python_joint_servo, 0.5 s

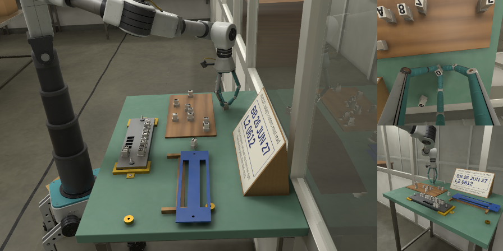R joints 67 45 -87 71 79 -72 -2, 639 -387 29, 0 0 -100, 87 50 0, 17, tips 0 -15 199, 12 7 199, -14 9 199. Torso joints 522. Base. Camera 8 -1524 680, 33 80 -50, 91 -40 -5
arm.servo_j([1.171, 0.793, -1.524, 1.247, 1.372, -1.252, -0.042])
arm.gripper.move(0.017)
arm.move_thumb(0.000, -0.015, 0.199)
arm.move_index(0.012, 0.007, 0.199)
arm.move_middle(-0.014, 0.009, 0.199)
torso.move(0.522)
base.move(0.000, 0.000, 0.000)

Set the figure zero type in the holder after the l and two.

arm.servo_j([1.198, 0.807, -1.541, 1.274, 1.386, -1.263, -0.032])
arm.gripper.move(0.000)
arm.move_thumb(0.000, -0.005, 0.196)
arm.move_index(0.001, 0.001, 0.195)
arm.move_middle(-0.002, -0.001, 0.195)
torso.move(0.523)
